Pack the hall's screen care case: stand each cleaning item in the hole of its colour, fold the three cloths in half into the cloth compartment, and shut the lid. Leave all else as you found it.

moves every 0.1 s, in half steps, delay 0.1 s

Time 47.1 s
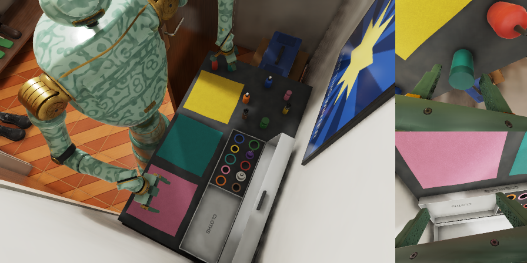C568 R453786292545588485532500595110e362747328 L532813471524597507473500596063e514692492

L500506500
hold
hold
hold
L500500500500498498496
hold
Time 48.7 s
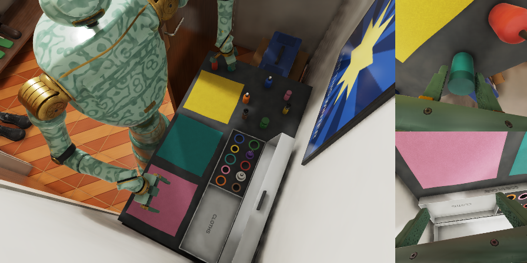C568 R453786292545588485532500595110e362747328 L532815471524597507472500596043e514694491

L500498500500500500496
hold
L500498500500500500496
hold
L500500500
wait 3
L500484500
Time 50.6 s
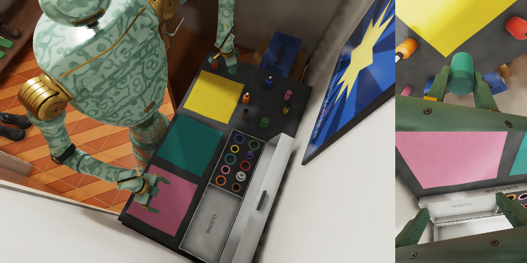C568 R453786292545588485532500595110e362747328 L531792450525597505482500598037e515683493

L496500396498522500500
L496500396498524500500
L494500398500524500500
L494498398500522500500
L496498398498522500500
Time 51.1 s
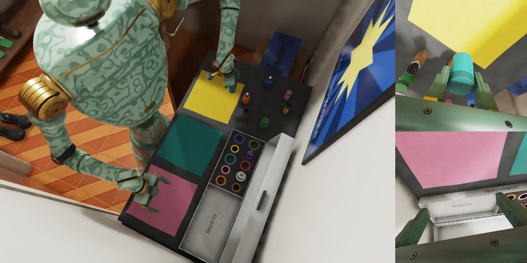C568 R453786292545588485532500595110e362747328 L530792421525597499504500600037e520698481

L496500398498524500500
L494500398500524500500
L494498398500522500500
L494498398500522498500
L494498398498522498500e509526419
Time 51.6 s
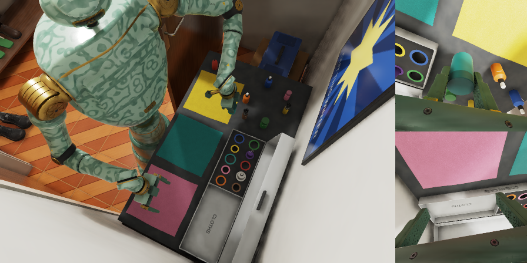C568 R453786292545588484532500595110e362747328 L529792393524597494526500597037e524712463

L494498398498522500500
L496498400498524500500
L496498400498524500500
L494498398500522500500
L492498400500522500500
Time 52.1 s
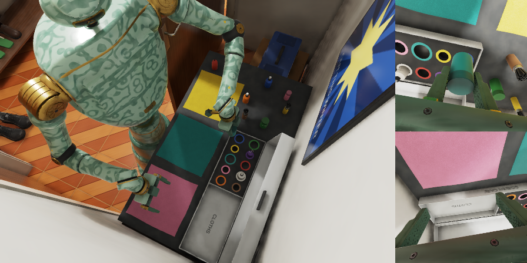C568 R453786292545588484532500595110e362747328 L528793365522597488546500589037e525718440

L494500408498522500500
L495508418498520498500
L497522444498514498500
L498536470
L499542490
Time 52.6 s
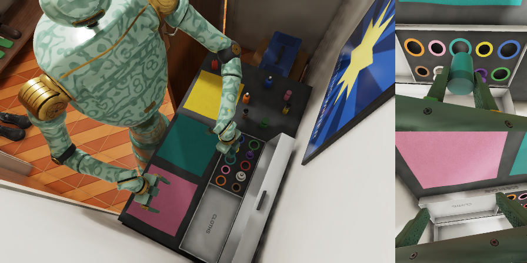C568 R453786292545588485532500595110e362747328 L526795341520597485562500578037e520721419

L500540500
L500532504
L502520504
L500510502
hold
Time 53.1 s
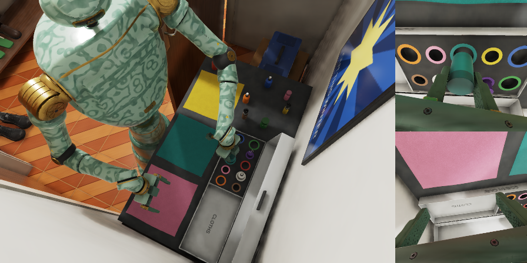C568 R453786292545588485532500595110e362747328 L526804340520597484562500578037e516724416

hold
hold
L498502502
L498506502
L498508502
L498508502
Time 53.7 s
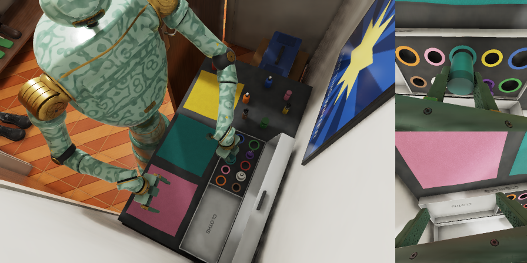C568 R453786292545588485532500595110e362747328 L526806340520597484562500578037e515725416

L500508500
L500506500
L500506500
L500506500
L500508502
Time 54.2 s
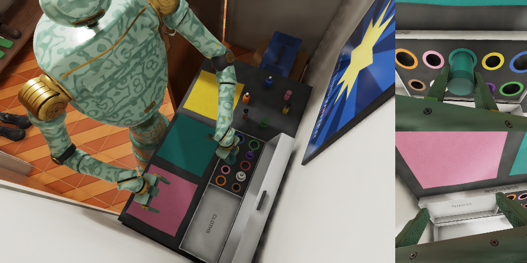C568 R453786292545588485532500595110e362747328 L526808340520597484562500578037e514725415

L500512502
L498512500
L498512500
L500510500
L500508500
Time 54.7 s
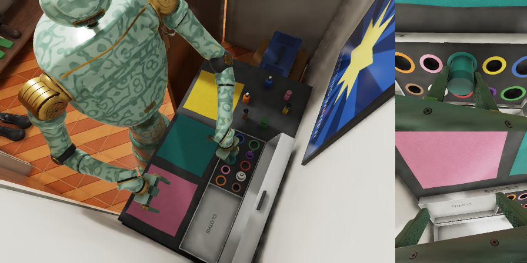C568 R453786292545588485532500595110e362747328 L526811340519597484562500578037e513727414

L500508502
L498506500
hold
L500500500
Le504494498
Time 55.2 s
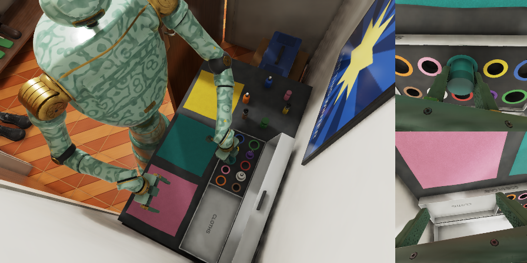C568 R453786292545588485532500595110e362747328 L526813340520597484562500578037e512727413

hold
hold
L500500500500500500523
hold
hold
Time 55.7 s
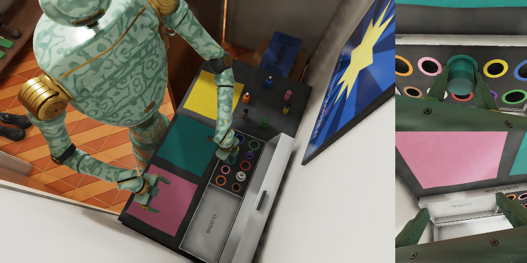C568 R453786292545588485532500595110e362747328 L526813340520597484562500578037e512726413

hold
hold
hold
L500488502
L500476502
L500460500
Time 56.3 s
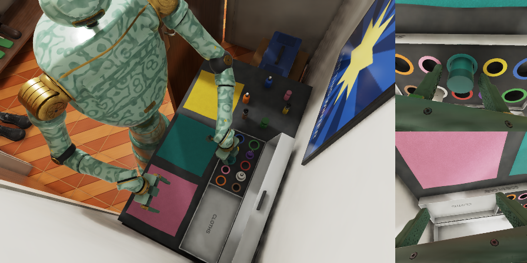C568 R453786292545588485532500595110e362747328 L526811340520597484562500578060e513726413

L498446502
L497438518
L494440538
L492456567502498502500
L491474587502496502500
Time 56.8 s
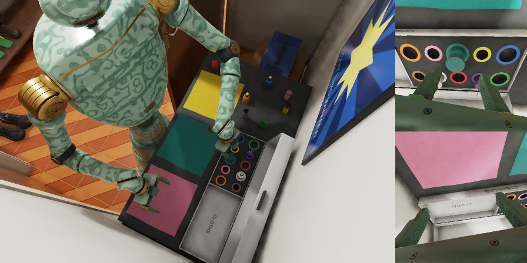C568 R453786292545588485532500595110e362747328 L525797346520597484562500578060e520722422

L488488599502490502500e521484585
L486496601502484502500
L488500601502480502500
L488502601502480504500
L486502601502480504500
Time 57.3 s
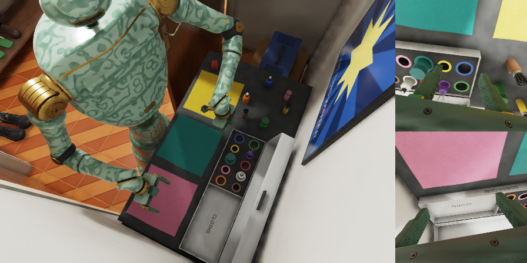C568 R453786292545588485532500595110e362747328 L522794373520597487551501586060e524718445

L486502603500480502500
L488502601500480502500
L488502601502480502500
L486500601502482502500
L486500601502482502500
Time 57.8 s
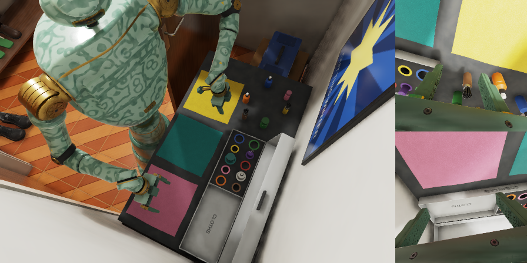C568 R453786292545588485532500595110e362747328 L519794401520597491534501594060e522711468

L488502599502480502500
L488500599502480502500
L488500599502482502500
L488500599500482502500
L488500599500480502500
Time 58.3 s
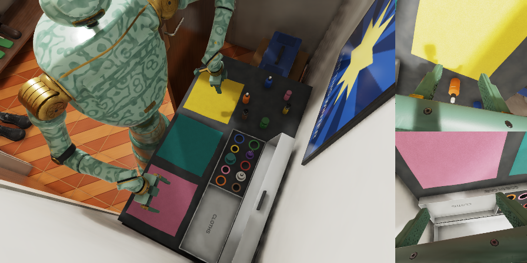C568 R453786292545588485532500595110e362747328 L515794428520598496517501599060e518698485

L486500599502480502500
L486500601502482502500
L488500599500482502500
L488504595500482502500
L489510589502484502500
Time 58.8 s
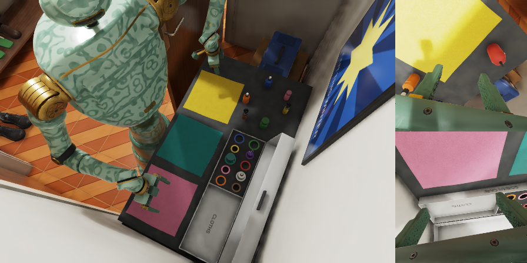C568 R453786292545588485532500595110e362747328 L512795456519598500498501600060e514682494

L491522575
L494534559500498500500
L494538540
L495536524
L499528510
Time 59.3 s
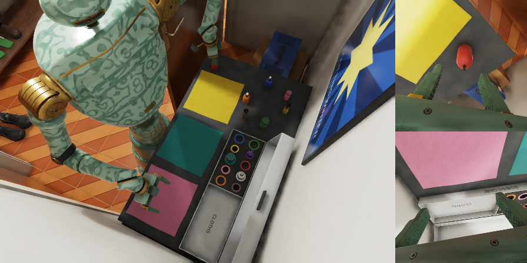C568 R453786292545588485532500595110e362747328 L510803472518598501493501600060e512681496

L500520502
L500512500
hold
hold
hold
L500508498
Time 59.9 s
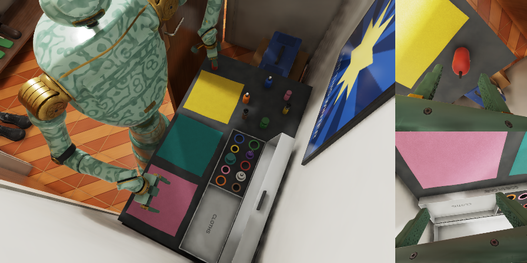C568 R453786292545588485532500595110e362747328 L510807473518598501493500600060e512685495

L500518498
L500526498500498500500
L500528498
L498526498
L498522498
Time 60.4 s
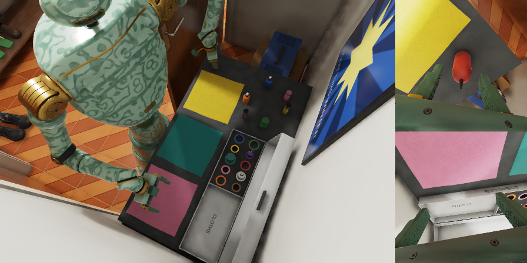C568 R453786292545588485532500595110e362747328 L510812473518598501492500600060e512690494

L500518500
L500514500e505510492
hold
hold
hold
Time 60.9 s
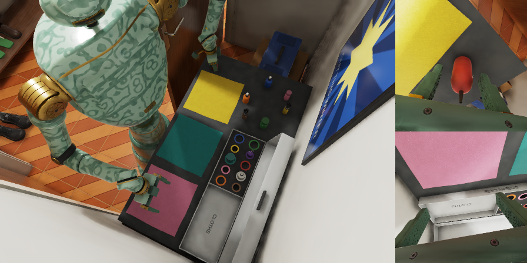C568 R453786292545588485532500595110e362747328 L510817472518598501492500600060e512694492

L500500500502500500496
hold
L498500500500500500496
L498500500500500500496
L500498500500500500496
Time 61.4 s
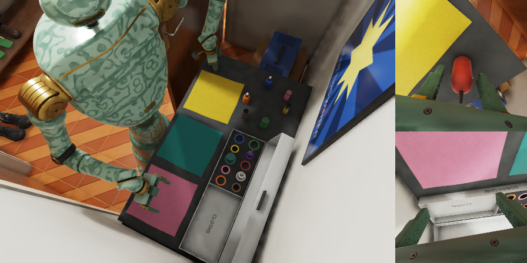C568 R453786292545588485532500595110e362747328 L510817473518598502492500600054e512694492

L500498500500500500496
L500500500500500500496
L500500498500500500496
L500500500500500500496
L500500500500500500496
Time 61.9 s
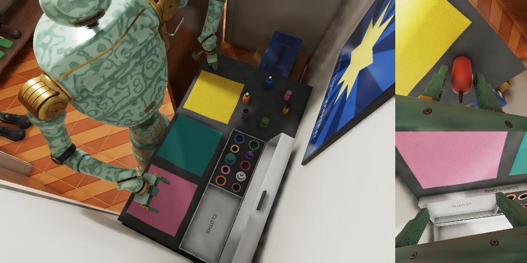C568 R453786292545588485532500595110e362747328 L509817473518598502492500600044e512694492

L500500500500500500496
L500498500500500500496
L500498500500500500496
L500500500500500500496
L500500500500500500496
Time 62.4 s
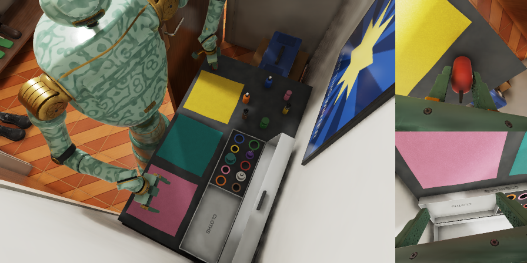C568 R453786292545588485532500595110e362747328 L510817473518598502492500600034e512694492

L498500500500500500496
hold
L500500500500500500496
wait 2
L500486500
L500470498
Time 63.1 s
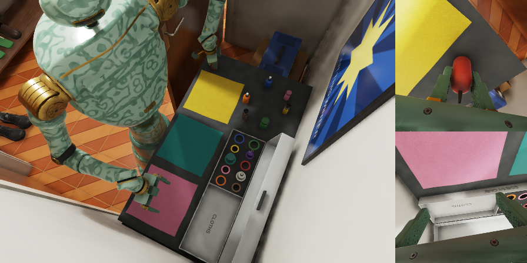C568 R453786292545588485532500595110e362747328 L509816473518598502492500600031e512694492

L502456492
L505450482
L509448457
L516448433
L519448423
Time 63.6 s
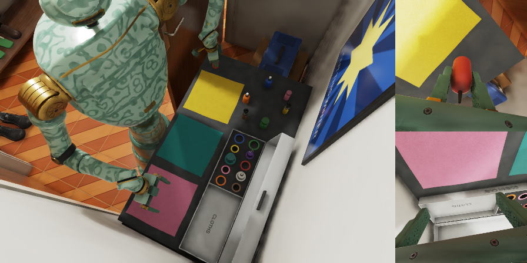C568 R453786292545588484532500595110e362747328 L511803466518598502492499600031e513685494

L519452419498502500500
L521464415498508500500
L523478410500516500500
L522488406500520500500
L524494404500522500500
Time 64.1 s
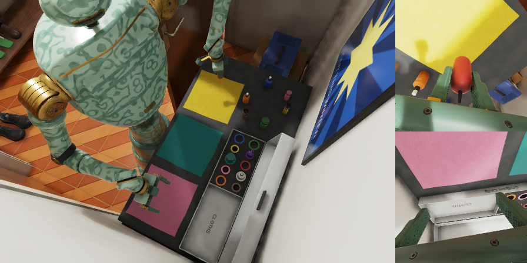C568 R453786292545588484532500595110e362747328 L517793442518598500500500600031e515686492

L524496404498524500500
L522494404498524500500
L522494404500524500500
L522496404500524498500e524540440
L522496402498524498500e524536436
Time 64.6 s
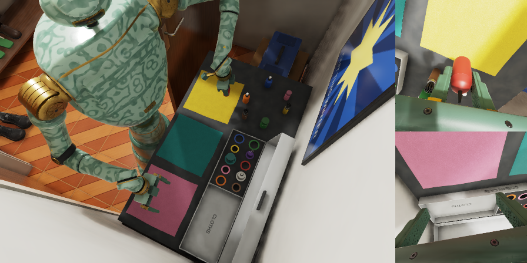C568 R453786292545588484532500595110e362747328 L523792416517598496523500597031e520699481

L522494404498524500500
L522494406500524500500
L522494406500524500500
L520494405498524500500
L520494405498524500500
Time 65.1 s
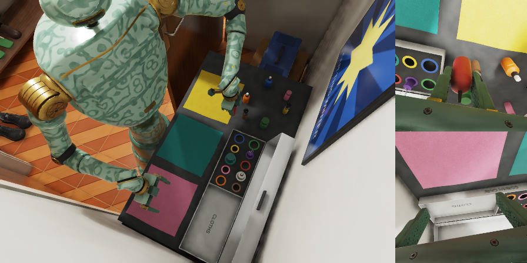C568 R453786292545588484532500595110e362747328 L530791389516598492545500589031e526708462

L522496406500524500500
L522496404500524500500
L522494404498524498500
L520492407498524498500
L520494407498524500500
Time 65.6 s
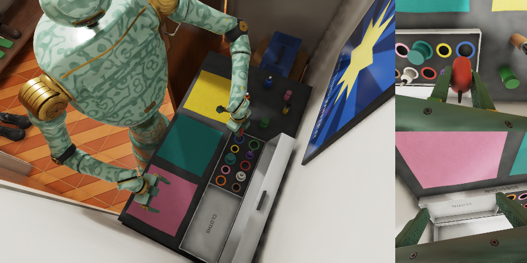C568 R453786292545588484532500595110e362747328 L536790363513598489565500576031e528713440

L520494409498522500500
L519494417498520498500
L518496427498518498500
L514496441498516498500
L513496451498512498500
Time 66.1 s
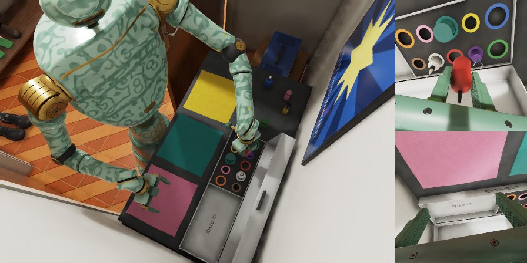C568 R453786292545588485532500595110e362747328 L541789340510598486579501562031e524714417

L510498463500510498500
L507498476500506498500
L503498488
L500498498500502500500
hold
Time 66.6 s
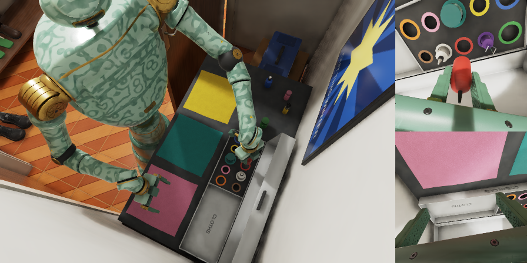C568 R453786292545588485532500595110e362747328 L543789332510598485583500556031e521713407

L500500502
L500502500
R500510500e493504488 L500510500e496516498
R500526500e489516477 L500526500e490542503
R498540500e488526473 L500542500e486562503
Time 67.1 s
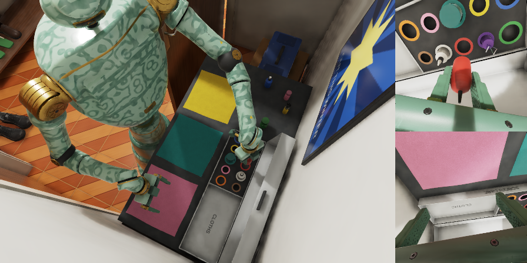C568 R453788292545588484532500595110e362747327 L543791332510598485583500556031e520714407

R500548500e488530475 L500550500e484566501
R500548500e491530477 L500548500e486562501
R500542500e493530480 L498542500e490558501
R498536500e493530480 L498536502e492554502
R500528500e493528476 L500528500e494554504
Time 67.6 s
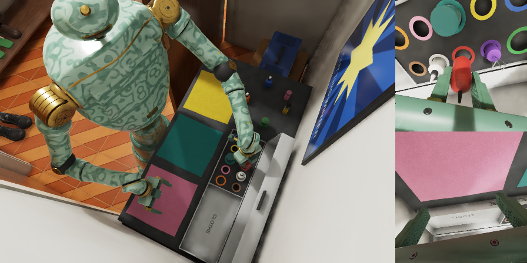C568 R453801292545588485532500595110e359755321 L543803332510598485583500556031e517731407

R500514500e492518474 L500514500e492544504
Re495504484 Le494522500
hold
hold
hold
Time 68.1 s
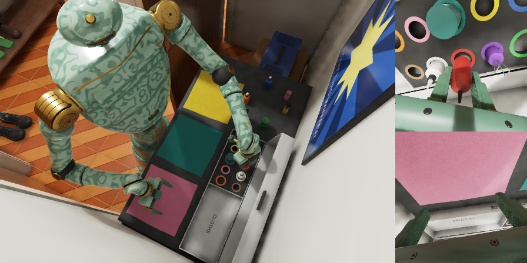C568 R453803292545588485532500595110e358759316 L543806332510598485583500556031e515740408

L500504502
L500508502
L500510502
L500510502
L500510502
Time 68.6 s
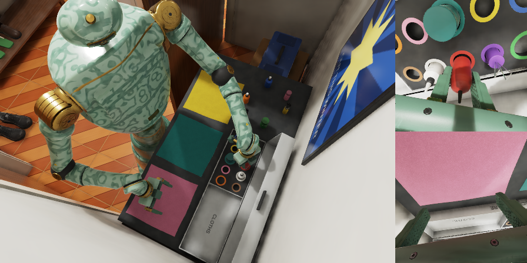C568 R453804292545588485532500595110e358759316 L543808332510598485583500556031e515741408

L500508500
L500506500
L500508500
L500510500
L500512500
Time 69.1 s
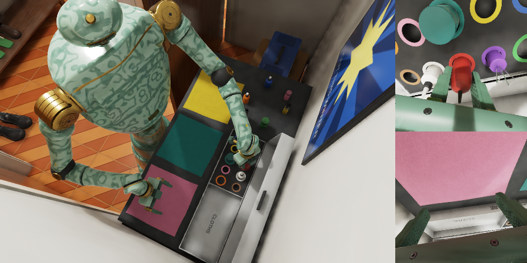C568 R453804292545588485532500595110e358759316 L543811332510598485583500556031e514741407

L498512502
L498512502
L500510500
L500510500
L500506500
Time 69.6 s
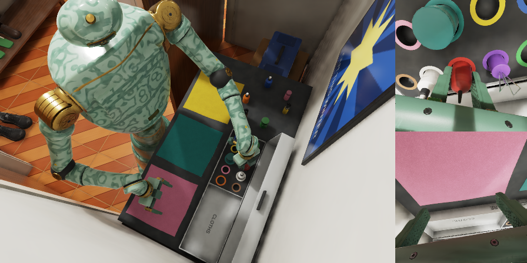C568 R453804292545588485532500595110e358759316 L543814332510598485583500556031e513741406

L498504500
hold
L500502502
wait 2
L500504502500500500512
hold
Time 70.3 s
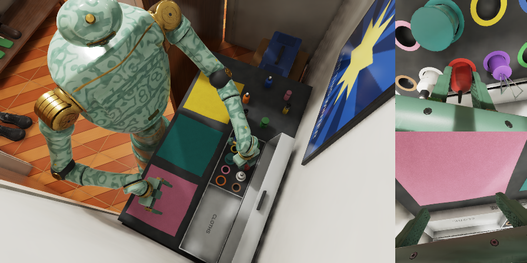C568 R453804292545588485532500595110e358759316 L543815332510598485583500556031e512742406

hold
L500498500
hold
hold
hold
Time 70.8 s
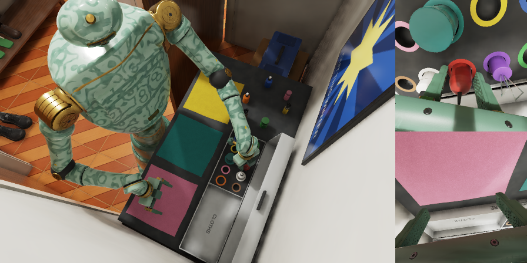C568 R453804292545588485532500595110e358759316 L543815332510598485583500556043e512742406

L500488500
L500474500
L500458500
L498444502
L499434518
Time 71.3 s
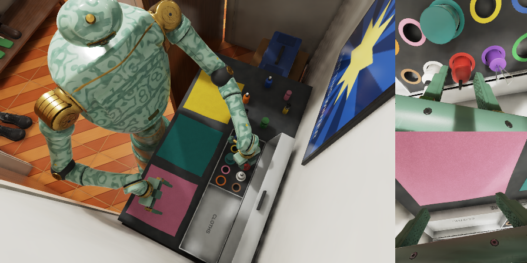C568 R453804292545588485532500595110e358759316 L543808332510598485583500556043e514741408

L498430536
L500448562498498500500
L499470584496494498500
L500488594494494494500
L500496598492492493500
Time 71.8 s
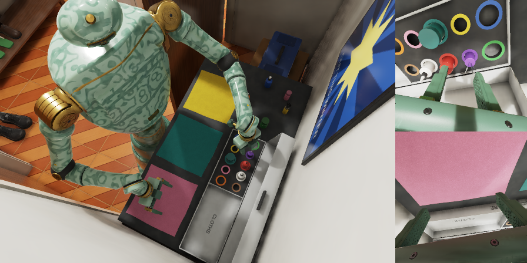C568 R453804292545588485532500595110e358759316 L543794348513598482581500558043e520741425

L498500600490492495500
L498500600490492495500
L500500600492492493500
L500500600492492493500
L500500596492492493500
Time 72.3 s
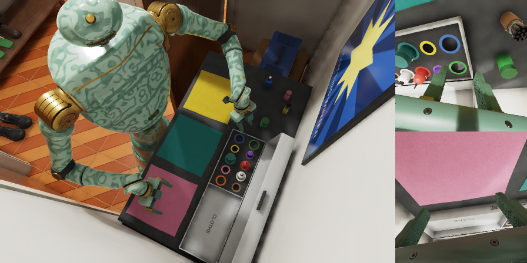C568 R453804292545588485532500595110e358759316 L543794375522594474577500564043e520739457

L500502590492492495500
L501514576494494496500
L500524562496498496500
R500500500 L499532546
L498534532
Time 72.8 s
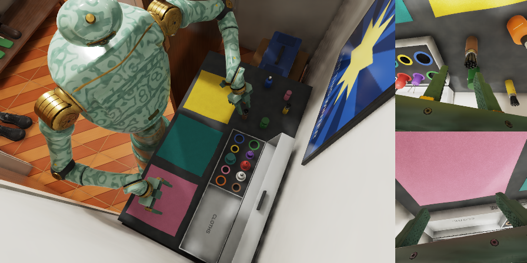C568 R453804292545588485532500595110e358759316 L543799397527591470574500568043e515726482

L499528522
L501518516
L499508510
hold
L500500500
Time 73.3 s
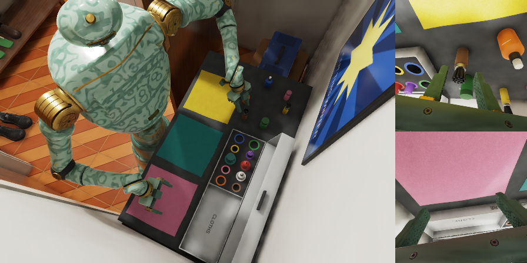C568 R453804292545588485532500595110e358759316 L543803401527591470574500568043e514726483

hold
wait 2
L502504496500498500509
L504510494
L505518492
L507522490
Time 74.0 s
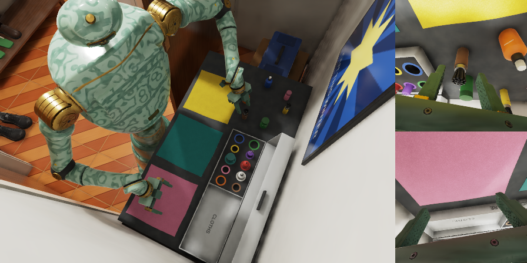C568 R453804292545588485532500595110e358759316 L543805400527591470573500568052e514727482

L509528487
L509530487
L509528489
L507524492
L504520494
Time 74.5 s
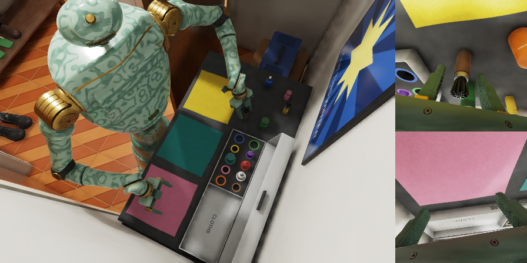C568 R453804292545588485532500595110e358759316 L546814396527591470573501568052e512735477

L504514496
hold
L500500500
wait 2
L500500500500500498496
hold
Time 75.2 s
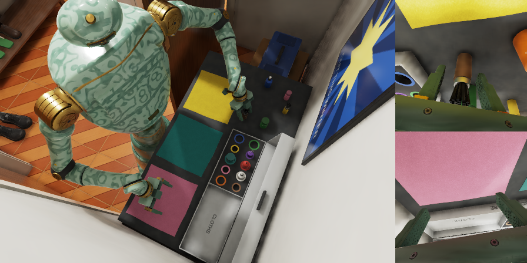C568 R453804292545588485532500595110e358759316 L547816396528591470573500568050e512736476

L500500500500500500496
hold
L500498500500500500496
hold
L500498502500500500496
